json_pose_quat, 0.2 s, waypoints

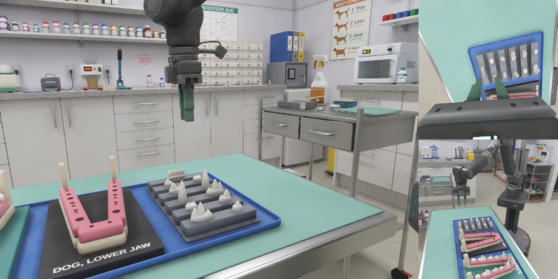R 594 -258 189, -1 0 -100, -50 87 1, 28. Base. Camera 422 377 269, 18 -96 -21, -98 -18 -2
{"arm": {"position": [0.594, -0.258, 0.189], "rotation": [0.006, 0.258, -0.966, -0.003], "gripper": 0.028}, "base": [0.000, 0.000, 0.000]}

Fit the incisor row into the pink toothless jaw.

{"arm": {"position": [0.622, -0.259, 0.139], "rotation": [0.002, 0.308, -0.951, 0.001]}}
